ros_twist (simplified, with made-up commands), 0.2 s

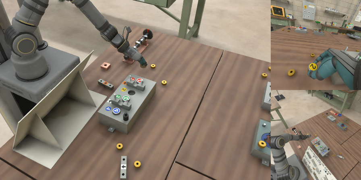R 451 316 931, 26 50 -83, 88 -47 0, 15, tips 13 19 104, 13 57 106, 5 37 54. Base. Camera 836 -501 1635, -33 63 -70, 88 47 0

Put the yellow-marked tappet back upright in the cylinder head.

twist: {linear: {x: 0.015, y: -0.078, z: 0.205}, angular: {x: -0.01, y: 0.00, z: 0.54}}
gripper: {position: 0.001}
thumb: {thumb_x: 0.000, thumb_y: 0.000, thumb_z: 0.000}
index: {index_x: 0.000, index_y: 0.000, index_z: 0.000}
middle: {middle_x: 0.000, middle_y: 0.000, middle_z: 0.000}
cmd_vel: {linear: {x: 0.000, y: 0.000}, angular: {z: 0.00}}
